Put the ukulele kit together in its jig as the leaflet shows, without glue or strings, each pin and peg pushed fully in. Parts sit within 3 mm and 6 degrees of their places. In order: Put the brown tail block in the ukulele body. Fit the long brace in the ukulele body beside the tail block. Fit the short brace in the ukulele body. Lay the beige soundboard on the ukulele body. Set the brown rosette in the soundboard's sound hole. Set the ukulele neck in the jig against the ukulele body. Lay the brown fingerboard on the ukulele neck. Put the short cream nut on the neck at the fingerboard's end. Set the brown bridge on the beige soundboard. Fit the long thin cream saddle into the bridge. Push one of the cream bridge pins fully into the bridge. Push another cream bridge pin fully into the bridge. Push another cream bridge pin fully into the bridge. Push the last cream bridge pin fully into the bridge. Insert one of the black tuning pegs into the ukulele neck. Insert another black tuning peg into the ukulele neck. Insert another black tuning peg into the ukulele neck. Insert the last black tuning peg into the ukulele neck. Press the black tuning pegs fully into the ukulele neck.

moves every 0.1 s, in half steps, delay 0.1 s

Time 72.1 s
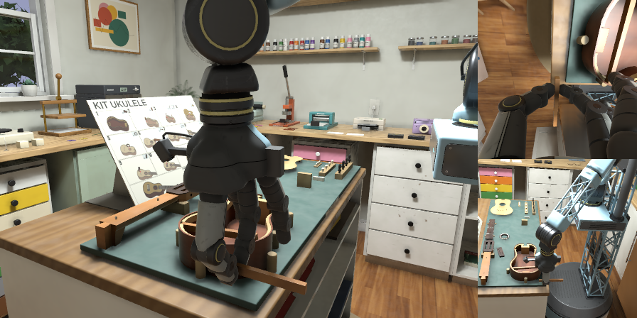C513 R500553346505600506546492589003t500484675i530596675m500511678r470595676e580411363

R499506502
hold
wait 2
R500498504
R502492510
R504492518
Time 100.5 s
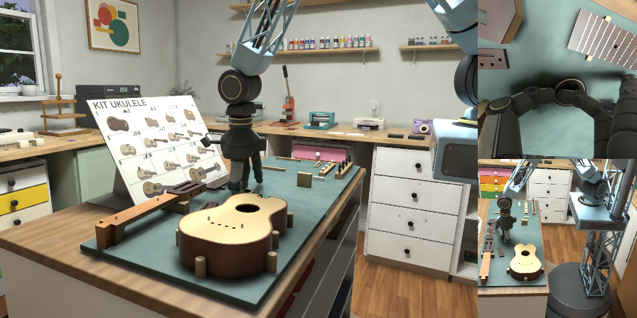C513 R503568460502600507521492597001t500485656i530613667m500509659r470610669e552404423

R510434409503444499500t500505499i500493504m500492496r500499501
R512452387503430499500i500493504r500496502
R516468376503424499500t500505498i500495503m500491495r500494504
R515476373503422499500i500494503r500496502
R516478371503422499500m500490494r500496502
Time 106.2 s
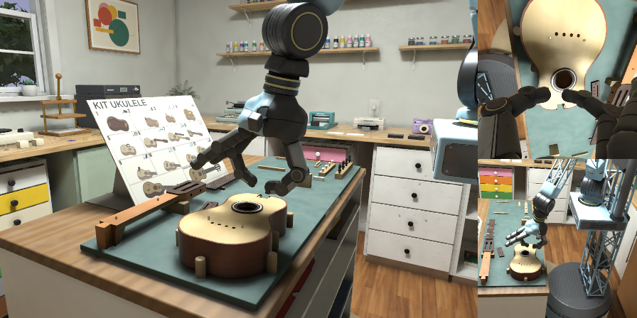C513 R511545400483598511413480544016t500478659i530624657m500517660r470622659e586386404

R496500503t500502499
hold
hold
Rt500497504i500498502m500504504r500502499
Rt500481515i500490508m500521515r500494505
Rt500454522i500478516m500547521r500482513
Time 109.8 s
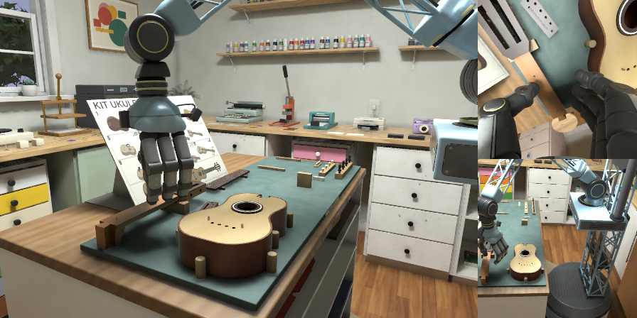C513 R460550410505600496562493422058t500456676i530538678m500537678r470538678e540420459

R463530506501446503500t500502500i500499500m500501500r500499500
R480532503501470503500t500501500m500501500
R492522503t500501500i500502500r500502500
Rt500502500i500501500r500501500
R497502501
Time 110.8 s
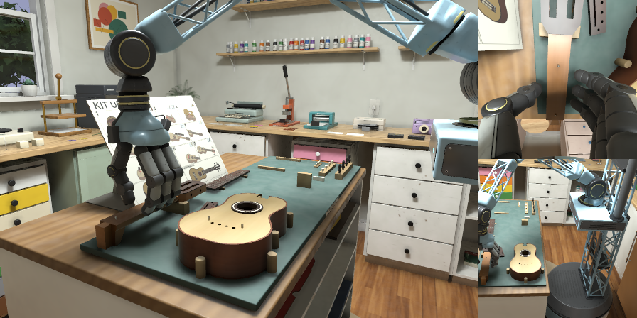C513 R453556412504600499589496454054t500460676i530538678m500537678r470538678e534430461

R496524500
R497514501
hold
hold
Rt500502500i500498500m500498500r500498500
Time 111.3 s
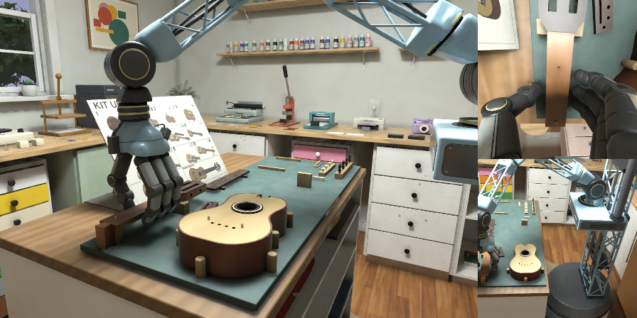C513 R452561411504600499589496454054t500460676i530538678m500537678r470538678e532432461

R497504501t500505500i500495500m500495500r500495500
hold
Rt500505500i500495500m500495500r500495500
Rt500505500i500495500m500495500r500495500
Rt500505500i500495500m500495500r500495500
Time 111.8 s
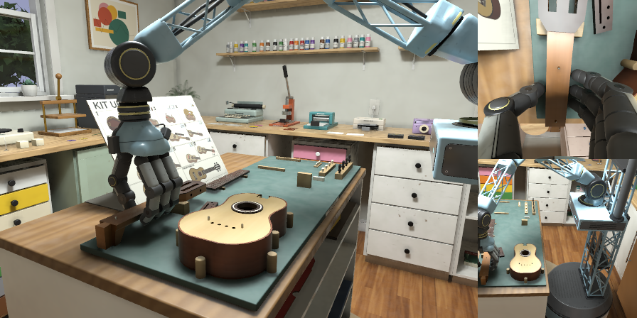C513 R453561411504600499589496454044t500465676i530532678m500532678r470533678e532432461

Rt500505500i500495500m500495500r500495500
Rt500505500i500495500m500496500r500495500
Rt500501500i500495500m500495500r500495500
Ri500499500m500499500r500499500
Rt500508498i500497499m500497499r500497499
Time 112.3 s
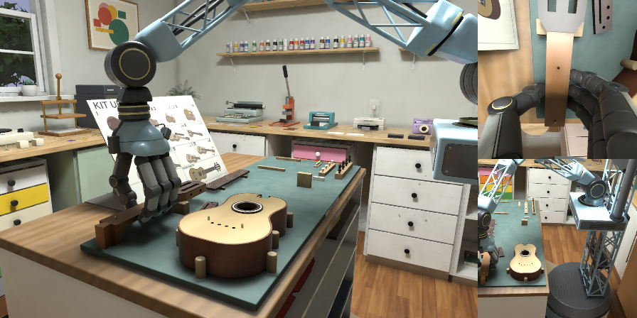C513 R453560411504600499589496454035t500468676i530526678m500527678r470527678e532432461

Rt500515495i500494498m500495498r500494498
R499496502t500519493i500492497m500492497r500492497
R505472503t500518494
R521450511i500491498m500491498r500491498
R559444525i500491497
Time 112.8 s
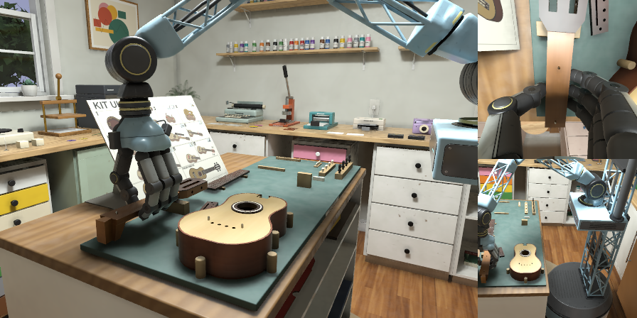C513 R453557412504600499589496454033t500471675i530526678m500527678r470527678e533431461

R592454540498500499500
R612466548
R618476551
R620482552
R621482553
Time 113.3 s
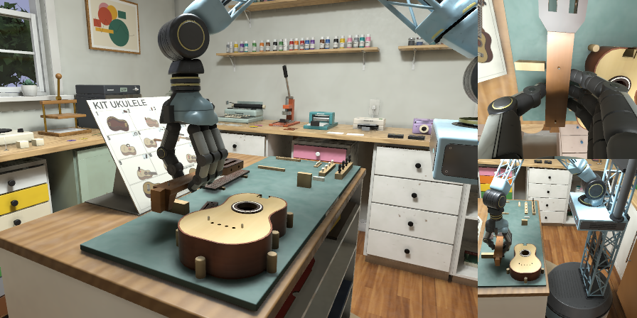C513 R479547422503600498589496454033t500471675i530526678m500527678r470527678e551411469

R621480553499498497500
R620482552
R620484552
R616486550
R607492545
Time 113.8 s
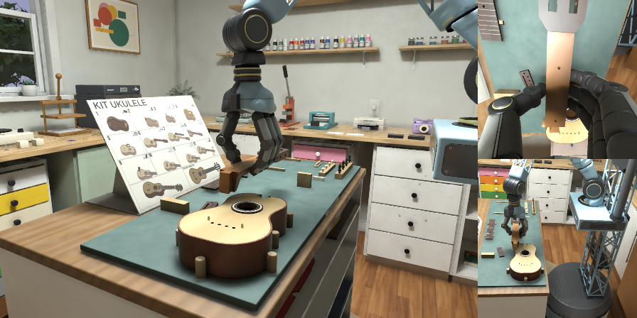C513 R510542436503600498589496455033t500471675i530526678m500527678r470527678e575394474

R588504538
R557522524
R526530511
R507524504
hold
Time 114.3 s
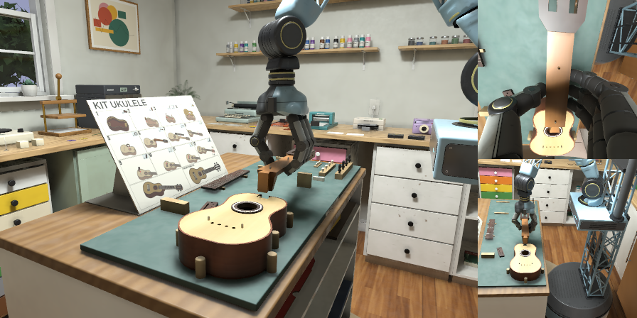C513 R526545442504600498589495455033t500471675i530526678m500527678r470527678e588387475

hold
hold
R495502502
R495506502502500496500
R493508501
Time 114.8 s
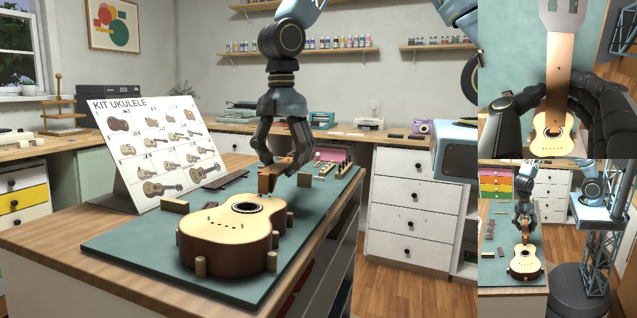C513 R526545443504600498589495455033t500471675i530526678m500527678r470527678e587388475

R493510501
R496506500
R500504500
R499504497
R498504499
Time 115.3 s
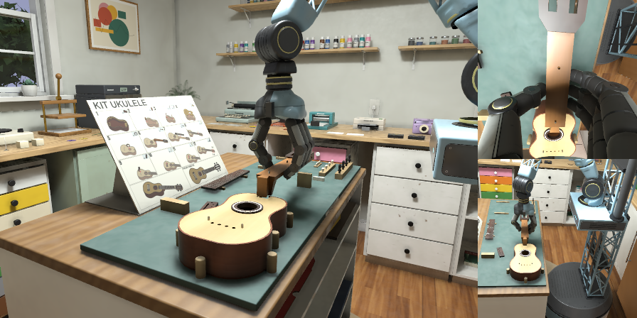C513 R526546442506600498589494455033t500471675i530526678m500527678r470527678e585389475

R496504500
R496504503
hold
R499504502t500516495m500490497r500490497
R499504502
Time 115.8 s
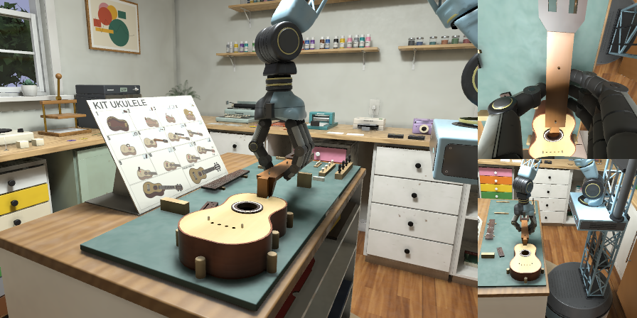C513 R526547442506600498589494455033t500471675i530526678m500527678r470527678e584389476

hold
R497504501501500498500
hold
R496506500
hold
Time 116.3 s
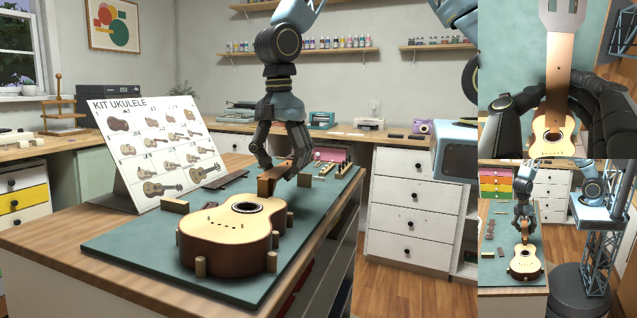C513 R526547442506600499589494455033t500471675i530526678m500527678r470527678e584390476

R497504501
hold
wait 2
R499506502
R500510500
R498514499
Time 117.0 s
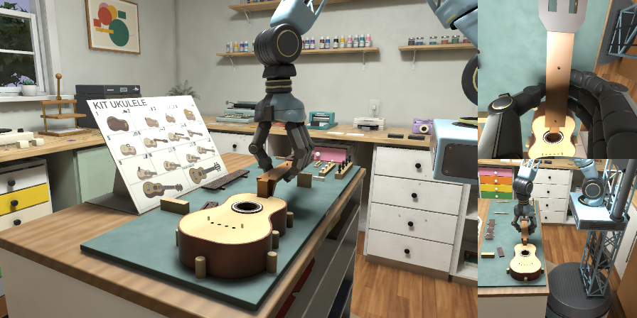C513 R526548442506600499589494455033t500471675i530526678m500527678r470527678e583390476

R496514498
R497514501
R497514501
R497514501
R497514501
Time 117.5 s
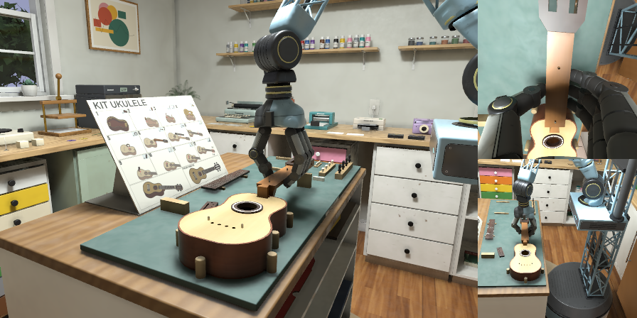C513 R526551442506600499589494455033t500471675i530526678m500527678r470527678e580392476

R497514501
R497514501
R498514499
R498514499
R497512501
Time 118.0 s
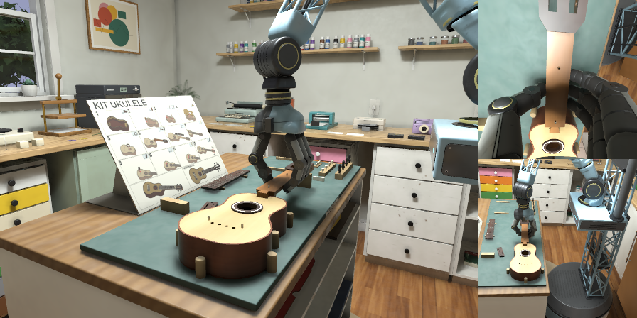C513 R526555442506600499589494455033t500471675i530526678m500527678r470527678e578393476

R497512501
R497510501
R498508499
hold
R497504501
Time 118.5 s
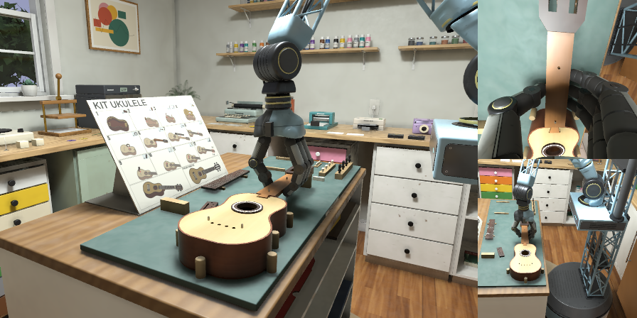C513 R526557442506600499589494455033t500471675i530526678m500527678r470527678e576394477

hold
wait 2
Rt500508498i500495499m500495499r500495499
Rt500501500i500499500m500499500r500499500
Rt500499500i500501500m500501500r500501500
hold
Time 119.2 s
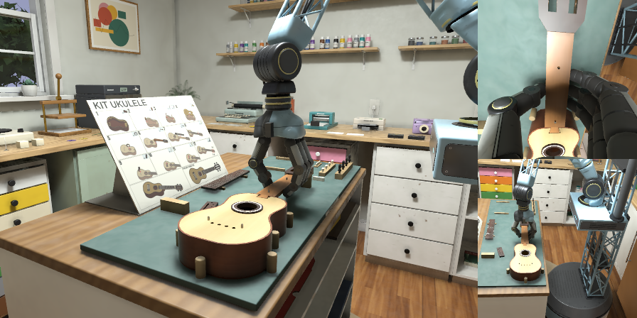C513 R526557442506600499589494455034t500470676i530527678m500527678r470527678e576395477

Rt500500499i500501500m500501500r500501500
Rt500499500i500501500m500501500r500501500
Rt500496500i500506500m500506500r500506500
Rt500494500i500507500m500506500
hold
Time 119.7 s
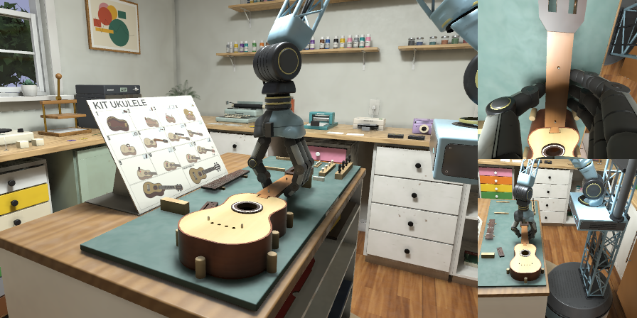C513 R526557442506600499589494455041t500467676i530530678m500531678r470531678e576394476

Rt500498500
Ri500501500
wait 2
R497482501
R497460501
R497452501
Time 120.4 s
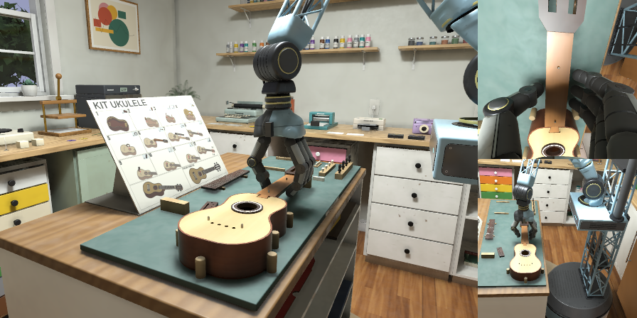C513 R526556442506600499589494455047t500463676i530535678m500534678r470534678e577394476

R498460499
R497478501
hold
hold
hold
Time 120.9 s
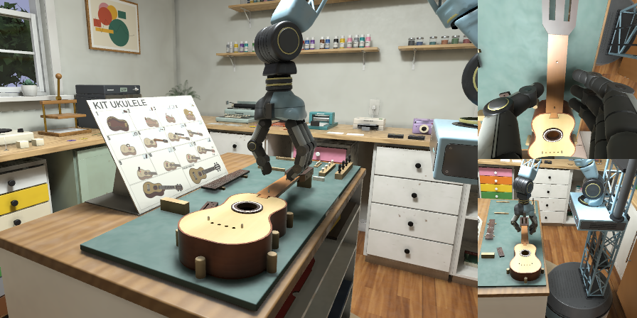C513 R526547442506600499589494455047t500463676i530535678m500534678r470534678e584389475

Rt500497502i500505501m500503501r500505501
Rt500485505i500520503m500516504r500521503
Rt500464505i500552500m500535504r500552500
Rt500452500i500579482m500548500r500579482
Rt500457496i500567477m500539496r500567477
